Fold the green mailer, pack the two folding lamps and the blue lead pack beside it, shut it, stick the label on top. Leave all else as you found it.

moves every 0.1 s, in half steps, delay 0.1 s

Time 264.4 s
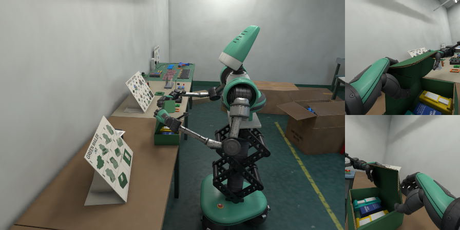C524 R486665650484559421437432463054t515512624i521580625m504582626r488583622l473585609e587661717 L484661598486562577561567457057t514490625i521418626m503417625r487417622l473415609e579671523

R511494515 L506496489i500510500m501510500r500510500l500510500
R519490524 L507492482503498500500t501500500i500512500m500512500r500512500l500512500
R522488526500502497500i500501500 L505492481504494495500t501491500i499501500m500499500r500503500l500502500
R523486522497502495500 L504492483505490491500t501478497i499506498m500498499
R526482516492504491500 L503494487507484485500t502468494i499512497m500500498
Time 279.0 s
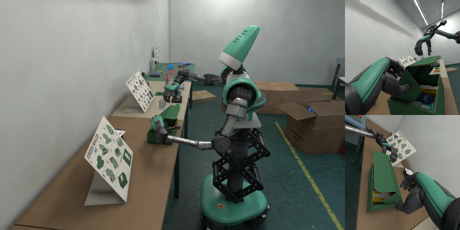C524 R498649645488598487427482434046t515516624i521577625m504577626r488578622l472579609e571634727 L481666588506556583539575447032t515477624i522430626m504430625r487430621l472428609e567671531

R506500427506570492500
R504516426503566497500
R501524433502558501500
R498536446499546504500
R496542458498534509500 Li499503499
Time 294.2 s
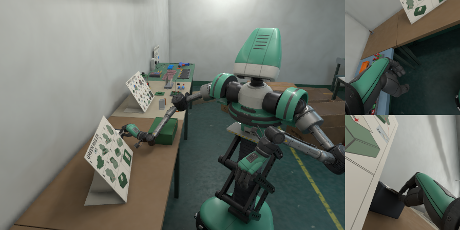C524 R415683589423547543459412523000t515541624i516552625m506544569r490540561l479539555e513641618 L574658441510599504595489529031t515476624i521431625m504430625r487430621l472428609e670639449

R499472502m500500497l500500498
R497470500m500500497r500501497l500500498
R494468501
R492466504m500501498l500501499
R489466504
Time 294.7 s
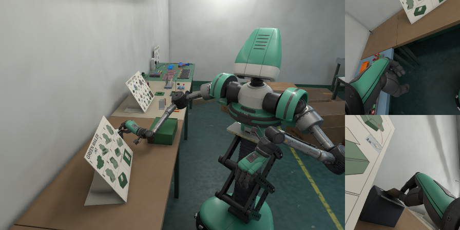C524 R414675589423547543459412523000t515541624i517551625m506544565r490541557l479540552e512637621 L574658441510599504595489529031t515476624i521431625m504430625r487430621l472428609e670639449

R489464504m500501498r499501499l500501499
R488458505
R493452502
R504448498r500502499l500501499
R521448497
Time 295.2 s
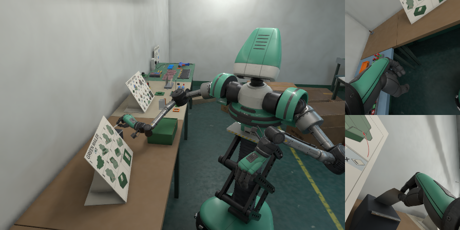C524 R412665590423547543459412523000t515541624i517551625m506545563r490541556l478541551e512633624 L574658441510599504595489529031t515476624i521431625m504430625r487430621l472428609e670639449

R539454491
R557464485e504474524
R567474482e503476521
R546486489
R519498495
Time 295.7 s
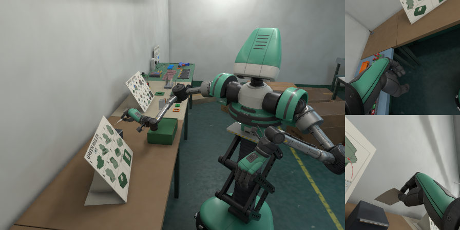C524 R424655586423547542459412523000t515541624i517551625m506545563r490543556l478542551e513627630 L574658441510599504595489529031t515476624i521431625m504430625r487430621l472428609e670639449

hold
hold
hold
R500498500
hold
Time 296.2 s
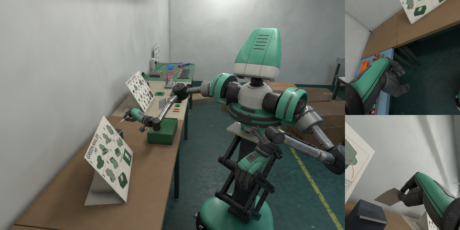C524 R425655586423547543459412523000t515541624i517551625m506545563r490543556l478542551e513627630 L574658441510599504595489529031t515476624i521431625m504430625r487430621l472428609e670639449

R498496499
hold
hold
Rt503512495
hold
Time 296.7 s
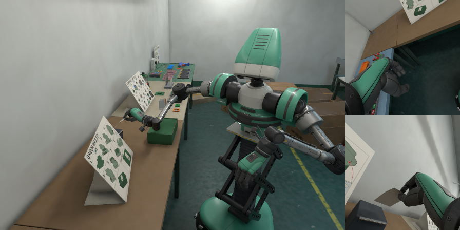C524 R425655586423547543459412523000t515541624i517551625m506545563r490543556l478542551e513627630 L574658441510599504595489529031t515476624i521431625m504430625r487430621l472428609e670639449

B500500498
B500498491
B499496481
B498494469
B498493459
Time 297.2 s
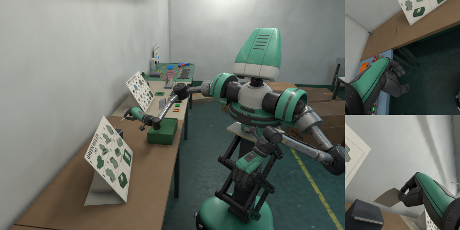C524 R426655593424547546460412524000t515541623i517551625m506545563r490543556l478542551e516627636 L569658443510599504596489526031t515476624i521431625m504430625r487430621l472428609e664639448

B498491450
B497490443
B496488435
B496487428
B496486423
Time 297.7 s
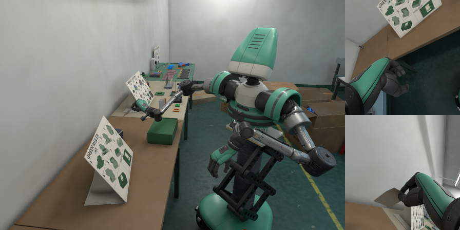C524 R434655637435547560465412532000t515541623i517551625m506545563r490543556l478542551e532627662 L544658461511599502599489506031t515476624i521431625m504430625r487430621l472428609e637639447

B495486420
B495485417
B495485416
B495485417
B495486419
